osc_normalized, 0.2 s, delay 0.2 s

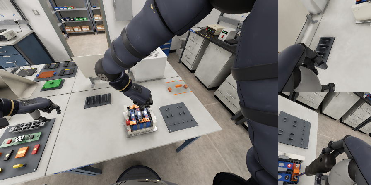R 396 -27 303, 5 -1 -100, -18 -98 0, 24, tips 15 28 124, 24 70 125, 6 63 125, -10 43 56, -22 42 51. L 389 401 243, 0 0 -100, -82 57 0, 19, tips 15 -23 125, 16 -70 125, 6 -43 74, -10 -40 66, -21 -39 59. Base. Camera 128 -3 675, 67 -4 -74, -5 -100 0

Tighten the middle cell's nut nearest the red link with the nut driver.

[-0.001, -0.006, -0.006, 0.000, 0.014, 0.551, 0.15, -0.001, -0.048, 0.000, 0.001, 0.043, 0.000, 0.000, 0.060, -0.001, 0.003, -0.003, 0.015, 0.004, -0.007, 0.012, 0.000, 0.000, 0.000, 0.000, 0.000, 0.000, 0.61, 0.000, 0.000, 0.000, 0.000, 0.000, 0.000, 0.000, 0.000, 0.000, 0.000, 0.000, 0.000, 0.000, 0.000, 0.000, 0.000, 0.000, 0.000]
